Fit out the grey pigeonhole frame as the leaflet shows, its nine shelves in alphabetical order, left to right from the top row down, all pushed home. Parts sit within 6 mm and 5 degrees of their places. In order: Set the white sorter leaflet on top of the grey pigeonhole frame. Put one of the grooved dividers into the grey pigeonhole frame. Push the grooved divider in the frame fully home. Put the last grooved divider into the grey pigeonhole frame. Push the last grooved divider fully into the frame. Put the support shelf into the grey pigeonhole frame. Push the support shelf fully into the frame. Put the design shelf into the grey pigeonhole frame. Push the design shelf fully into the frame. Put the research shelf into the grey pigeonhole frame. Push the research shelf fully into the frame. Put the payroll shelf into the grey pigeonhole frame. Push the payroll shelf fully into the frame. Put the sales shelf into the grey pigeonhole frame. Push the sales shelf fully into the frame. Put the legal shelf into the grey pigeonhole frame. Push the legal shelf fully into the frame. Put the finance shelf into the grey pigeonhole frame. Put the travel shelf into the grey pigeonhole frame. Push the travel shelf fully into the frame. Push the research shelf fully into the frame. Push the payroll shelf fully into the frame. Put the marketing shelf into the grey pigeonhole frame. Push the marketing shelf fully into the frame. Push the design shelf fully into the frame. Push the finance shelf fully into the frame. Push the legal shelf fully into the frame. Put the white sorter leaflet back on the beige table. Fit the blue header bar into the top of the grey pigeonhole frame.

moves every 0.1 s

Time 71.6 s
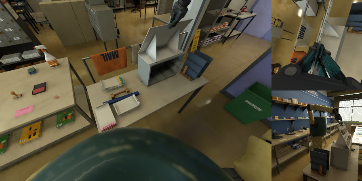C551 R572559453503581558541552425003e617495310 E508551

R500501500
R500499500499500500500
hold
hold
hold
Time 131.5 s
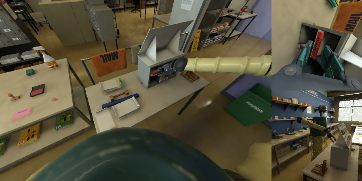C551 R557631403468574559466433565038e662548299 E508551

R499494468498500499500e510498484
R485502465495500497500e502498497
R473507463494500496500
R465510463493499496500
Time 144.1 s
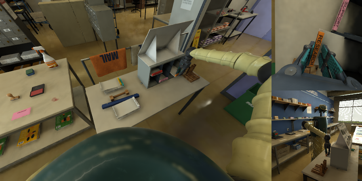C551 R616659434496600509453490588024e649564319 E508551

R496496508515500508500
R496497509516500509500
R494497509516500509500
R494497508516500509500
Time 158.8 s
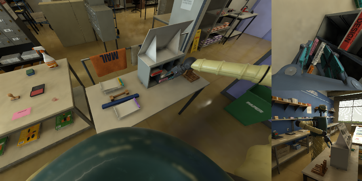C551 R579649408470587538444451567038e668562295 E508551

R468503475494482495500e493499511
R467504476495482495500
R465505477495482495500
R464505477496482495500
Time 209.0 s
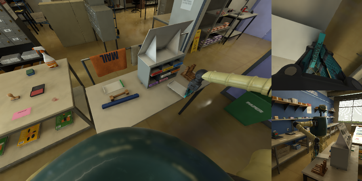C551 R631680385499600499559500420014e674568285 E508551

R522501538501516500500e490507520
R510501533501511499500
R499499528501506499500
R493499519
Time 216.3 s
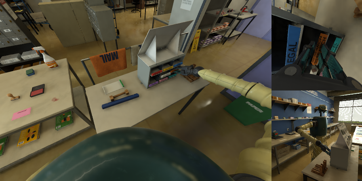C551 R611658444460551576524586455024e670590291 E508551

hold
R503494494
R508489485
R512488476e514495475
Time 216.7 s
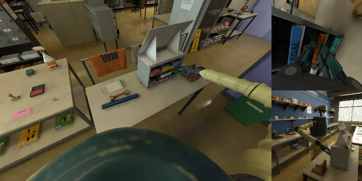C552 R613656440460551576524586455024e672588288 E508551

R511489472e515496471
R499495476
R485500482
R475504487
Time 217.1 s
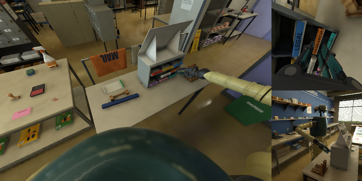C551 R612653430460551576524586455024e675583280 E508551

R472505488e498495505
R471505488e499509501
R468507484e501523494
R462507480e501531491
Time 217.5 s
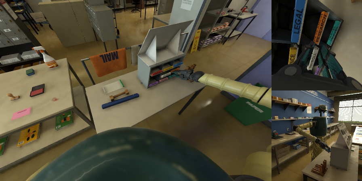C551 R600656425460551576524586455024e676586280 E508551

R463505482e499529494
R469503489e497521500
R476502501e494514508
R482501513
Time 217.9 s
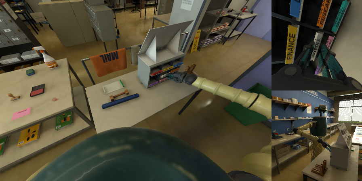C551 R586657420460551576524586455024e674597280 E508551

R488501517
R491500514
R494499511
R494499510
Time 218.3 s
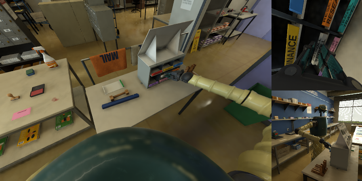C551 R582658427460551576524586455024e671598287 E508551

R495500507
R498500504500500500500
hold
hold
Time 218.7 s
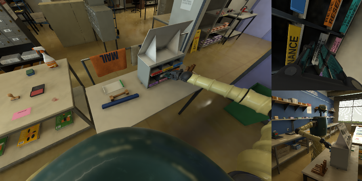C551 R581658428460552576524586455024e670597288 E508551

R504494494
R509489483501500500514
R512488473500499500500
R509489468499498500500
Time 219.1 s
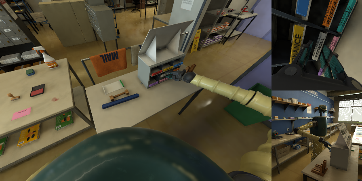C551 R584655422460551576525586455036e674595281 E508551

R495492466497494498500
R479496464494489496500
R466497465492487495500
R457498466492485494500
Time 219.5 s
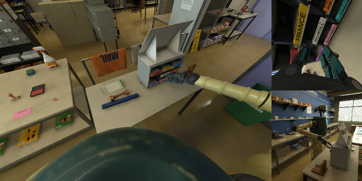C551 R580652408454557568533582453038e677586277 E508551

R452499469492484494500
R451501473492485493500
R448502478492485493500e484493532
R447501481493485493500
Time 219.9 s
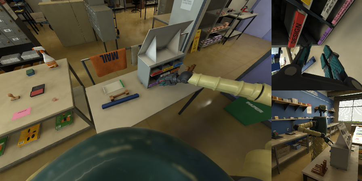C551 R557652394447570548553572454038e672581288 E508551

R446502485494485492500
R446503489494485491500
R446504493494485491500e466492548
R447504497495485491500e462496548
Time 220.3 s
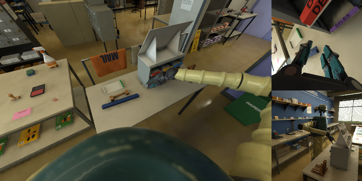C551 R533654390448580529570560462038e660576308 E508551

R447504501496485491500e456495549
R447504505496485491500
R448507509497485490500e446495547
R450507513498485490500e444498543
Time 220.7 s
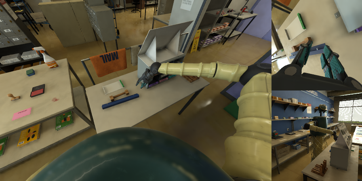C551 R510656392455588513585547477038e638574329 E508551

R453507516498485490500e441497540
R456506519499485490500e439497536
R458507521500485490500e440498531
R461510522500485489500e439502527
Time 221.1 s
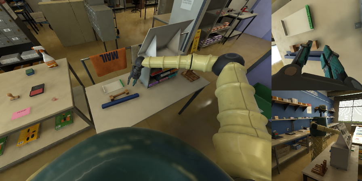C551 R490659400467595501594533497038e612573345 E508551

R464508526501485490500e440502523
R467511526502485490500e440503519
R470510528503485490500e440502516
R472513528503485490500e439506513
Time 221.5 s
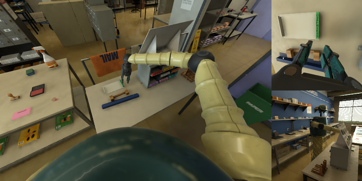C551 R476664412483598496596518521038e585575354 E508551

R475513530504485490500e442505509
R478515528505486490500
R484514524505489492500
R490515517504492495500
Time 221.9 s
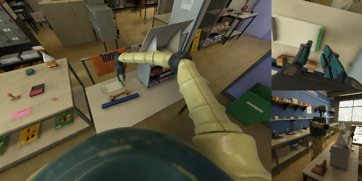C551 R466669424497600498591503541038e561577357 E508551

R495514510503495497500
R499511505e493510500
R501508502e499507500
R501505500e501504500
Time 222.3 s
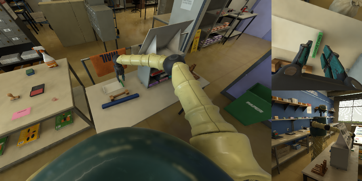C551 R464674426500600500589500545038e556582357 E508551

Re501500500
hold
hold
hold
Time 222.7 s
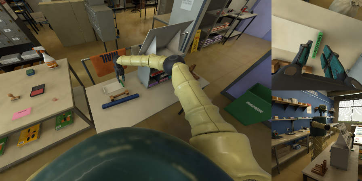C551 R464675426500600501589500545038e556582357 E508551

hold
hold
R501500500
hold
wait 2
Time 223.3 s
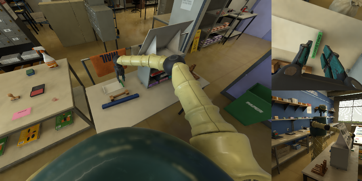C551 R465675426500600501589500545038e557582357 E508551

R501511500
R501521500500499500492
R500522500
R499516500e498513499
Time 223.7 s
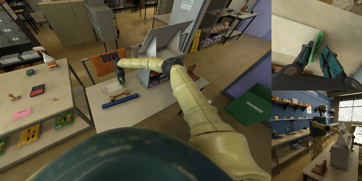C551 R465683426500600500589500546030e555585357 E508551

R500514500
R500513499
R499507500
hold
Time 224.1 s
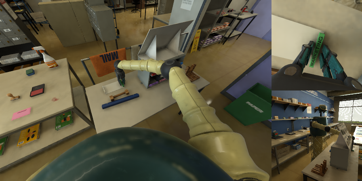C551 R465687427500600500589500546030e554589356 E508551

R500500500500500500470
hold
hold
hold
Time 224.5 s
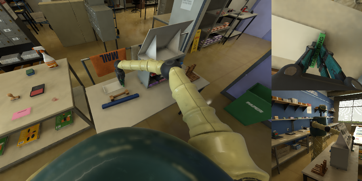C551 R465687427500600500589500546014e554589357 E508551

hold
hold
R501489498500501500500
R504478495500503500500
R514472487500507500500e525478502
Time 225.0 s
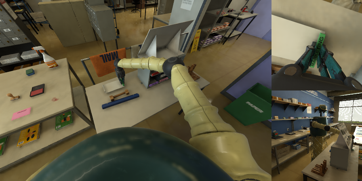C551 R466681425500600501591499542014e557585357 E508551

R524473477499511500500e540478500
R532475471499514501500
R535478467499515501500
R537481466499515500500e548476493
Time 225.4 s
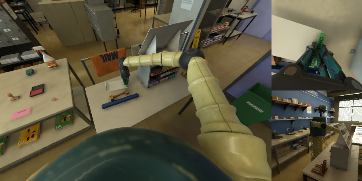C551 R480671412500600502597500523014e576572356 E508551

R538484465498515500500e547482491
R539486466498515500500e548483488
R540487467499515500500e547484486
R540487467499514500500e546484484
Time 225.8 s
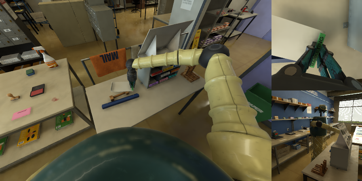C551 R497665397500600502600500500014e597565351 E508551

R540488466499514500500e545484482
R541490467499514500500e545486480
R542491468499513500500e544487478
R543492469499513501500e543488476
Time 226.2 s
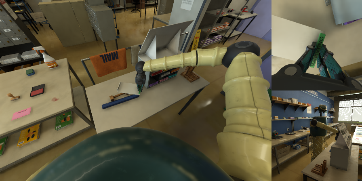C551 R513661384500600502598500482014e616558342 E508551

R543492470499514501500e542489474
R544493470499514500500e542492472
R545494471499513500500e543495469
R546495473499514500500e542497467
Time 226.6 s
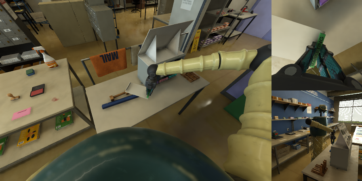C551 R535658369500600501592501460014e635554329 E508551

R547497474499515500500e542497464
R548497477499515500500e540498462
R548498480499516500500e541502459
R548500484500517500500e537503459
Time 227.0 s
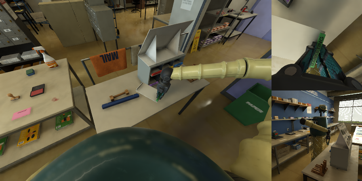C551 R556658359499600500579501439014e653553312 E508551

R548501488500518500500e535503458
R543502495500518500500e528505464
R537504502500518500500e519506473
R529505511500518499500e510504485
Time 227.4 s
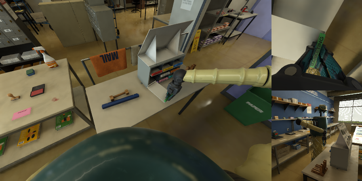C551 R572659358499600501562501422014e665556297 E508551

R521504517500516499500e504503494
R509502521500511500500e498502504
R498501522500506500500e493501512
R494500518501503500500
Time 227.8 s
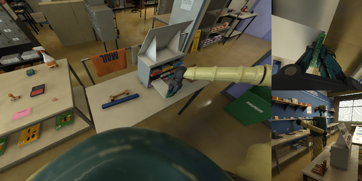C551 R577660367500600500547500412014e665556298 E508551

R494500511501501500500
R496498506
R498499503
R499499502
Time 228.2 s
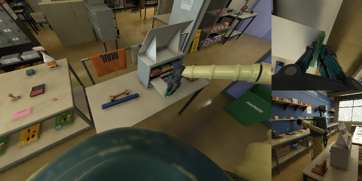C551 R576660370500600500547500412014e663556301 E508551

hold
R499499500
hold
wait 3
R498499500
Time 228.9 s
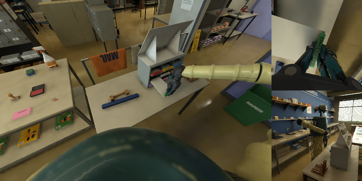C551 R576660370500600500547500412014e663556301 E508551

hold
hold
hold
R498500503
R495500507
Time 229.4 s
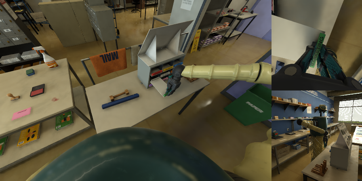C551 R575660371500600500547500412014e662556302 E508551

R494499509
R495499509
R497499505
hold
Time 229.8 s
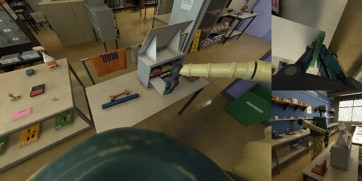C551 R573660374500600500547501412014e660555304 E508551

hold
R493500511
R486499523e485502519
R481499533e480503525
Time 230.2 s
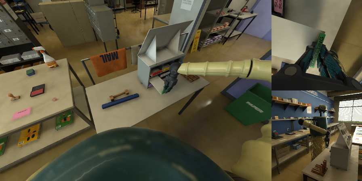C551 R571660377499600501547501412014e656556309 E508551

R479500537500500500510e476504528
R481500535
R482500532
R484500529
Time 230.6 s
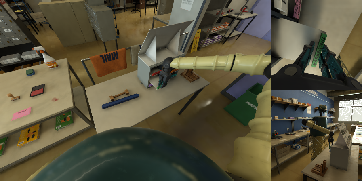C551 R563660392500600500547500412024e646557320 E508551

R486499525502500500500e484504515
R490499517506500502500
R495499508510500505500
R498499504513500508500
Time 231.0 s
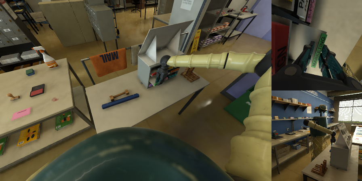C552 R558660402498600505547506412024e644558323 E508551

R498499505516500509500
R496499506517500509500
R496499506517500509500e520510481
R496499506516500509500e519515482
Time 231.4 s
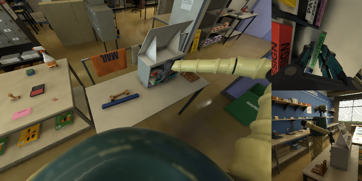C551 R557659405484594531544535417024e652561315 E508551

R496498505516500509500e520517481
R497498505517500509500
R497499505517500509500
R496499505517500510500
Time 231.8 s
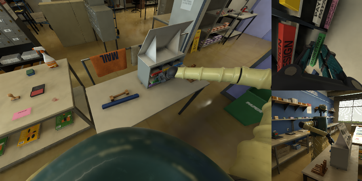C551 R555659408473581552538559428024e659569308 E508551

R496498505517499510500
R496498505517499509500
R496498505516500509500
R497499504514500508500e511547478
